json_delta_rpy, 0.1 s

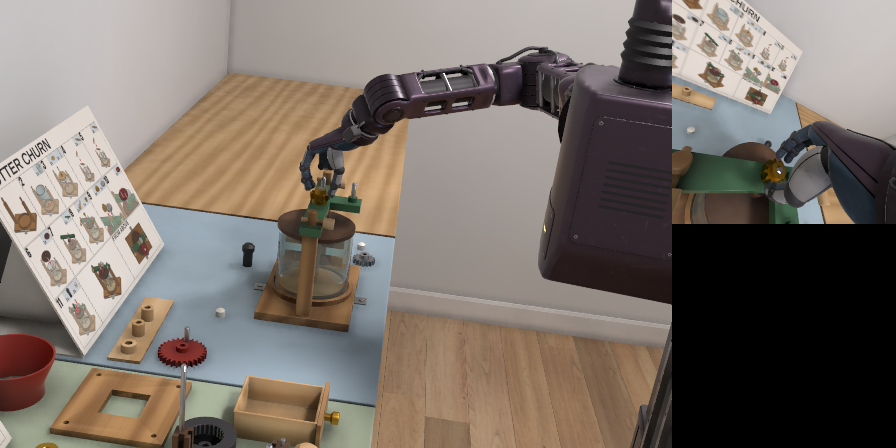R 489 -369 208, 2 1 -100, 93 -36 1, 32, tips 13 18 105, 20 61 105, 5 63 105, -9 34 52, -18 33 47. Base. Camera 157 967 710, 20 -90 -38, -96 -26 10

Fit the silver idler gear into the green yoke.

{"arm": {"position": {"x": -0.4, "y": -0.7, "z": 1.3}, "grip": 0.38, "ring": {"ring_x": 0.0, "ring_y": -0.9, "ring_z": 1.3}}}
